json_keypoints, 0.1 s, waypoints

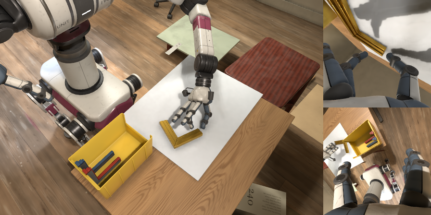R 401 -343 1010, 31 10 -95, -41 -88 -23, 126, tips 0 -75 145, 23 74 147, 0 74 147, -23 74 147. L 672 84 702, 42 -67 -61, 39 74 -55, 44, tips 0 32 145, 23 -102 130, 0 -30 147, -23 -99 132. Camera 881 -363 1485, -38 43 -82, 76 66 0
{"right": {"points": [363.5, -355.5, 1123.4, 430.5, -278.8, 1026.7, 370.9, -408.0, 993.3], "thumb": [0.0, -75.3, 145.1], "index": [23.0, 73.6, 146.7], "middle": [0.0, 73.6, 146.7], "ring": [-23.0, 73.6, 146.7]}, "left": {"points": [622.6, 164.6, 775.2, 684.9, 107.8, 683.9, 660.0, 60.3, 719.1], "thumb": [0.0, 31.8, 145.1], "index": [23.0, -102.1, 129.6], "middle": [0.0, -30.0, 146.9], "ring": [-23.0, -99.5, 132.0]}}

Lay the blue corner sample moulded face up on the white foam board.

{"right": {"points": [362.8, -356.0, 1123.4, 430.2, -278.9, 1027.3, 371.0, -408.0, 993.1]}, "left": {"points": [621.5, 167.1, 783.3, 681.5, 104.9, 696.0, 660.6, 66.2, 725.1], "thumb": [0.0, 22.8, 145.1], "index": [23.0, -102.3, 129.4], "middle": [0.0, -21.0, 146.9], "ring": [-23.0, -102.9, 128.6]}}
